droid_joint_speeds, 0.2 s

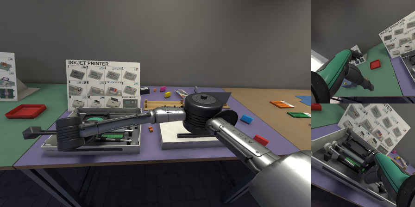R joints 94 9 -93 97 38 -92 102, 527 85 53, 15 3 -99, 97 -22 14, 1, tips 16 37 124, 23 55 125, 3 52 124, -10 43 56, -22 42 51. L joints 77 70 -19 105 69 -87 20, 532 395 374, 34 1 -94, -94 -1 -34, 96, tips 15 12 123, 21 -106 124, 4 -106 125, -13 -107 122, -28 -104 102. Torso joints 197. Base. Camera 170 -30 439, 77 -30 -56, -32 -94 6

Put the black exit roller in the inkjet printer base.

[-0.01, -0.08, -0.01, -0.08, 0.01, -0.05, 0.01, 1.00, 0.000, 0.000, 0.000, 0.001, -0.007, -0.002, -0.002, 0.018, 0.011, 0.000, 0.000, 0.000, 0.000, 0.000, 0.000, -0.01, 0.01, 0.01, 0.00, 0.01, 0.01, 0.00, 0.00, 0.000, 0.000, 0.000, 0.000, 0.000, 0.000, 0.000, 0.000, 0.000, 0.000, 0.000, 0.000, 0.000, 0.000, 0.000, 0.000, 0.000, 0.000, 0.00]
